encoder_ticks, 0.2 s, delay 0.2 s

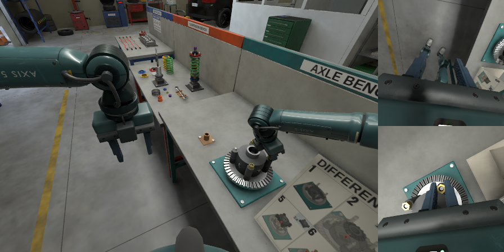R joints 85 39 -106 87 -115 89 -47, 518 -305 145, 9 -46 -88, -98 -18 0, 16. L joints 111 40 -103 117 -75 84 -85, 386 133 310, 0 0 -100, 36 -93 0, 58. Torso joints 502. Base. Camera 114 0 620, 77 0 -64, 0 -100 0
3013,2494,844,3042,741,3064,1512,16,3315,2505,879,3374,1195,3006,1078,58,502,0,0,2048

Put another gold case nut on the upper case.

3012,2494,844,3042,740,3062,1513,31,3314,2505,879,3374,1195,3006,1078,58,502,0,0,2048
